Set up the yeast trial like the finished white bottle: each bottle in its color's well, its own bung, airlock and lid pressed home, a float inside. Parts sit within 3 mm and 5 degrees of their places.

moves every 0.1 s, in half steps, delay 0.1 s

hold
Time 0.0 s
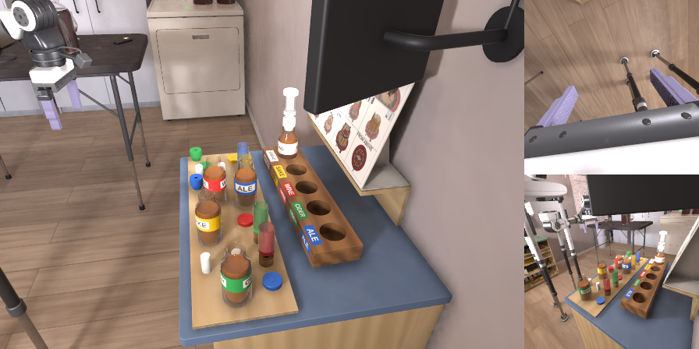C534 R382594453500600500503500400110e303571474

Re505510503
Re515528508
hold
Re509514503
hold
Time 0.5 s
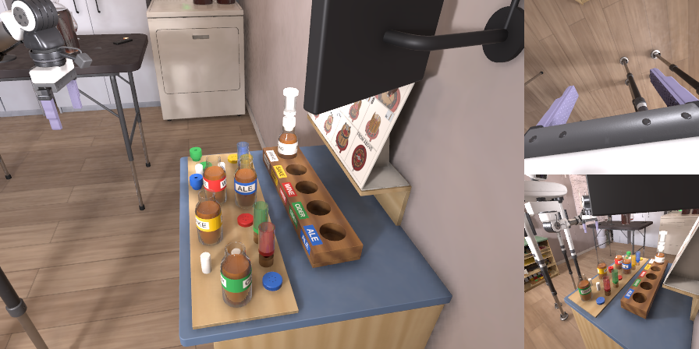C534 R382594453500600500503500400110e305575475

hold
hold
B502501500
B510504500
B522509500
B535514499
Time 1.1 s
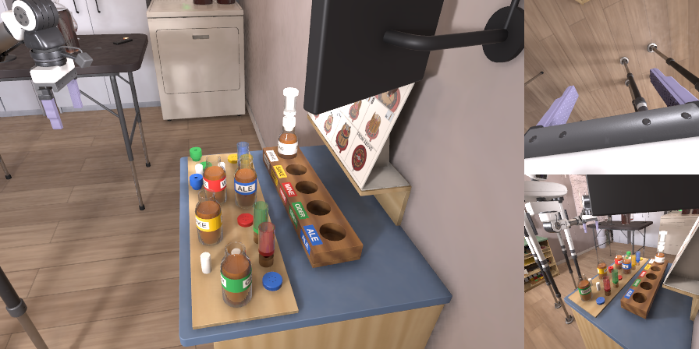C534 R384594454500600500503500400110e309575477

B546518499
B553520499
B556522499
B555522499
B552520499
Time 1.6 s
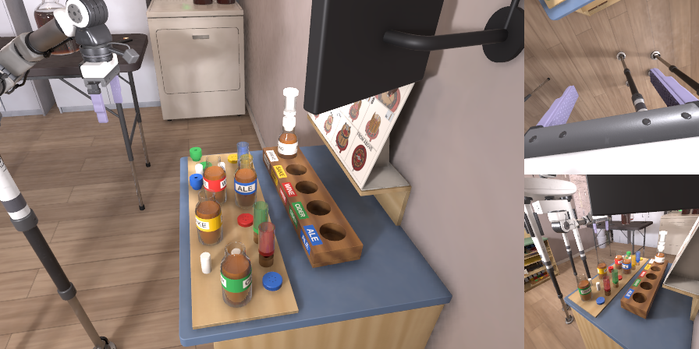C534 R408594463500600500503500400110e331575486

B545517499
B535514499
B523510500
B511504500
hold
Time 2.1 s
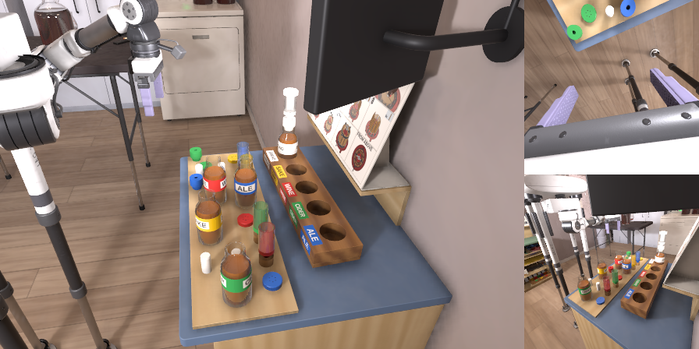C534 R431594473500600500503500400110e355575496

hold
hold
hold
hold
hold
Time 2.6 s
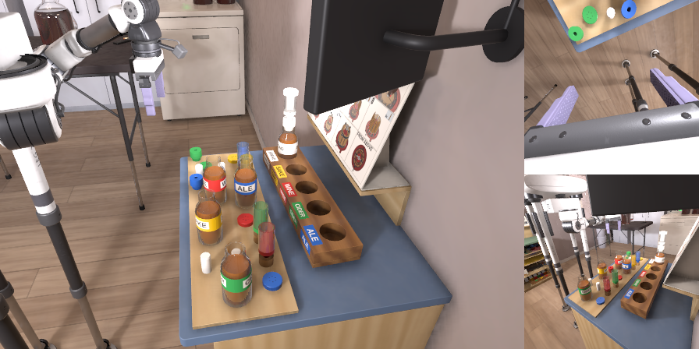C534 R431594473500600500503500400110e354575495

hold
R524506484500500500460e511462503
R549510463500500500460e523424505
R565512452502500499460e539396502
R574516447e560408504
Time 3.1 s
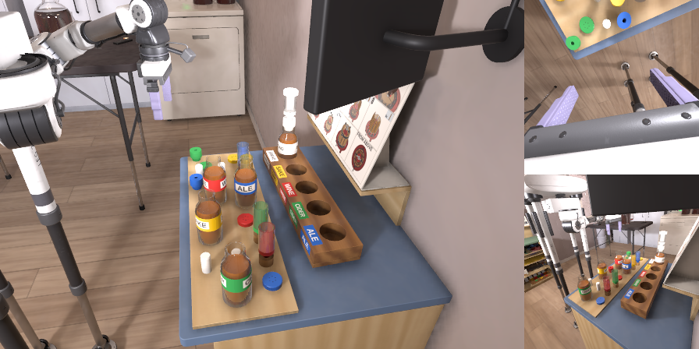C534 R440596466499600500503500400097e359561496

R578516442499500498460e585442511
R580518441499500498472e599472515
R579520444e604484511
R577524444499498498500e602486503
R573530445
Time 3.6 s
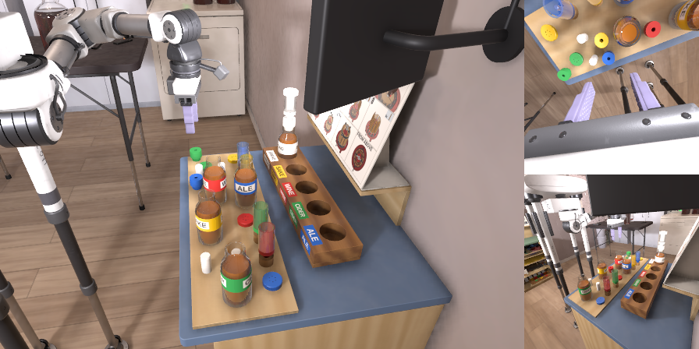C534 R458601453499600500503500400054e380552499

R566538450
R546542467
R526542481
R510526493
hold
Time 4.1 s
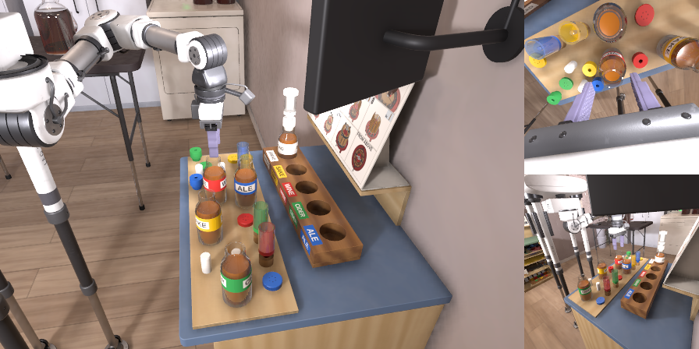C534 R471611443500600500504500400054e401553498

hold
hold
R494518500
R490538501
R494548500
R498548501
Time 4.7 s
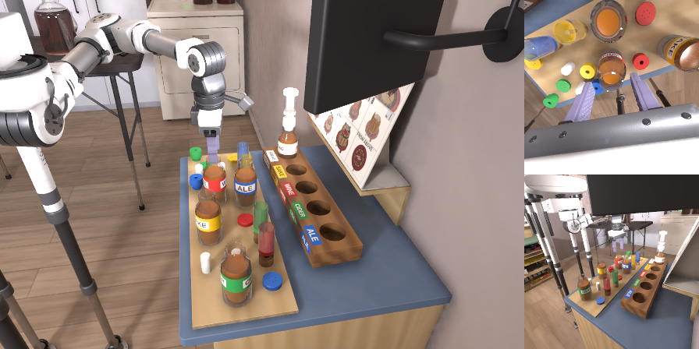C534 R470617443500600500504500400054e400557499

R500530500
hold
hold
R500500500500500500477
hold
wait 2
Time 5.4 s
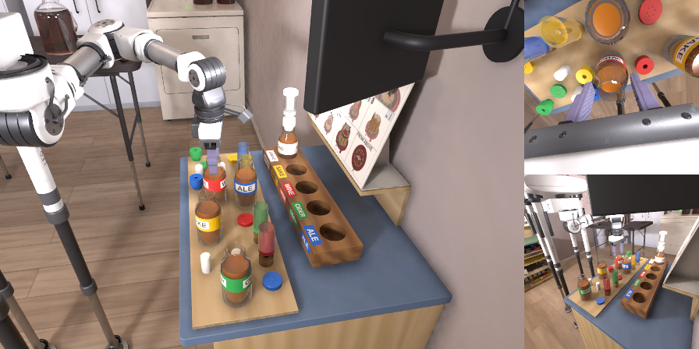C534 R470622443500600500504500400054e400559499

hold
hold
hold
hold
R500500500500500500493
R500500500500500500504
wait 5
R500472500
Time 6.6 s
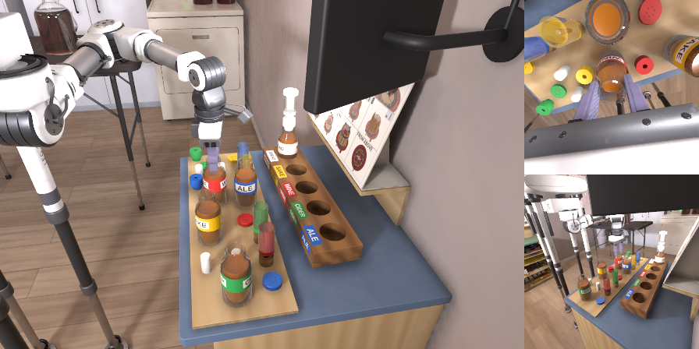C534 R470622443500600500504500400037e400559499

R500442500
R500416500
R498400501
R500392500
R506394498
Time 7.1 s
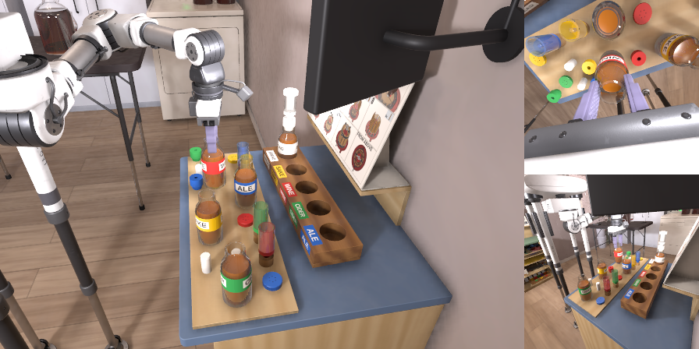C534 R470603444500600500504500400037e399549497

R516398499e513450481
R531406499500498500500e522450478
R548430499500496500500
R565458500500494500500
R583492503500494500500
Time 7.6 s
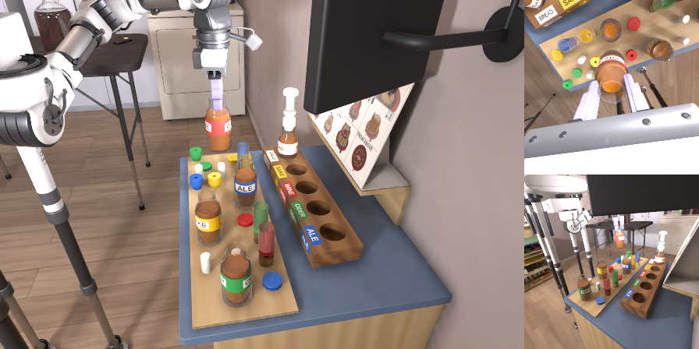C534 R478579444499600500506500400037e408538491

R595516503499494498500
R599530502499492498500
R597536501499492498500
R597538503500492500500
R597538503500492500500
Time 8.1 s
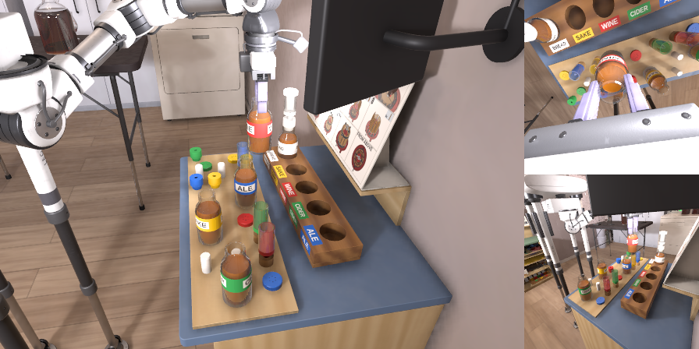C534 R504585445500600500512500401037e428542485

R595542501501492497500
R591546503501494497500
R576556503500494500500
R557566501
R532564500e522528491
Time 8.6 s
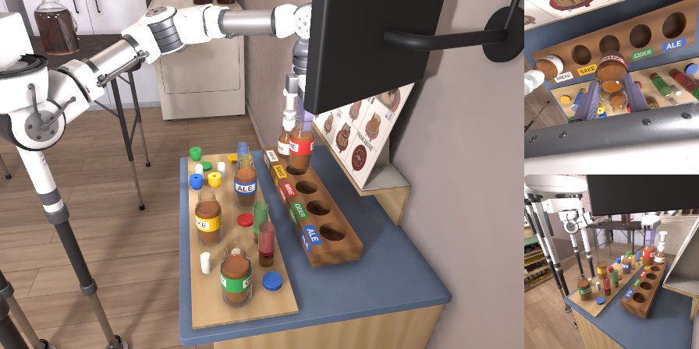C534 R528599445499600500519500402037e445551476

R511556501e506518500
R501534502e499514504
R498510501500498500500
hold
hold
